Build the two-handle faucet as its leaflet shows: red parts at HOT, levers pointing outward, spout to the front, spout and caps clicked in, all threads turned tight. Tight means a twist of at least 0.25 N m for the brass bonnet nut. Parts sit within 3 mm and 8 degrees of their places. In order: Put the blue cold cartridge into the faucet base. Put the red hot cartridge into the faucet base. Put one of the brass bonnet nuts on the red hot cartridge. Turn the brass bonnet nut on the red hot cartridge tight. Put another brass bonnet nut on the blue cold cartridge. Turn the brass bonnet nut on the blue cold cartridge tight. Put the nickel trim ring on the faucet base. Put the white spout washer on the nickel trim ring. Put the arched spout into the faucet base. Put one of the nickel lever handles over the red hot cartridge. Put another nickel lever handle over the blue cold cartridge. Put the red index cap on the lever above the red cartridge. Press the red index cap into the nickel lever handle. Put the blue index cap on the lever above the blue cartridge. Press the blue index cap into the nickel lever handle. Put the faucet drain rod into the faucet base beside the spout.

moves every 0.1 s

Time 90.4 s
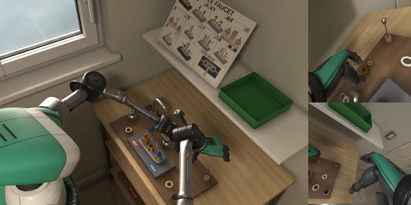C546 R548726398500600500595500531096t515488623i521606624m504606625r487607622l472604602e511687306 L538794453501600500403501477045t515483624i524423625m506423626r490460566l479460559e440707466

L500515500
L501517499
L500514499
L499510500
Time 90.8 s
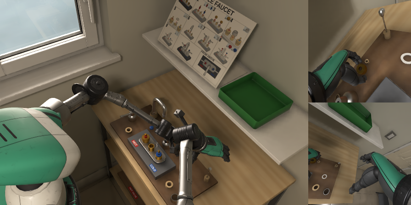C546 R548726398500600500595500531096t515488623i521606624m504606625r487607622l472604602e511687306 L538800453501600500403501477048t515485624i524422625m506421626r490460566l479460559e441710465

hold
L500501500
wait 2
Lt500496500i500503500m500503500
Lt500494500i500505500m500505500
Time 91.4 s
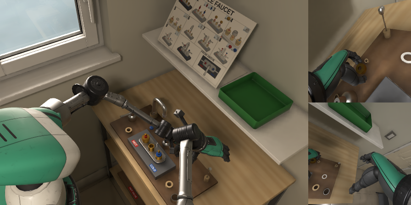C546 R548726398500600500595500531096t515488623i521606624m504606625r487607622l472604602e511687306 L538801453501600500403501477047t515485624i523423625m506422626r490460566l479460559e441711464

Lm500505500
L500500500t500495500i500505500m500505500
Lt500496500i500505500m500505500
Lt500496500i500505500m500505500
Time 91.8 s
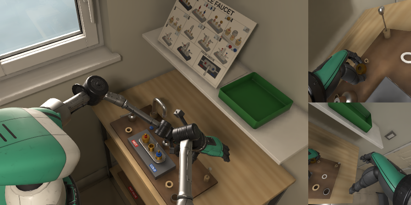C546 R548726398500600500595500531096t515488623i521606624m504606625r487607622l472604602e511687306 L538801453501600500403501477036t515480625i524429625m506428626r490460566l479460559e441711464

Lt500495500i500505500m500506500
Lt500499500i500501500m500501500
Lt500493499i500502500m500502499
Lt501487497i499504499m500505498r500500497l500500498
L500500500500499500500t501483496i499506498m500507497
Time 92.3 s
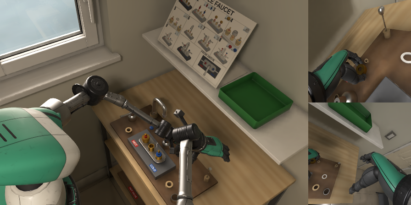C546 R548726398500600500595500531096t515488623i521606624m504606625r487607622l472604602e511687306 L538801453501600500403501477033t515479625i524431626m506431626r490460566l479460559e441711464

L500494500500498500500i499506498r500500497l500500497
L500487499500496500500i499508498m500509497r500500497
L498479499500489499500r500500497l501499498
L495474498500481500500r500500497l501499498
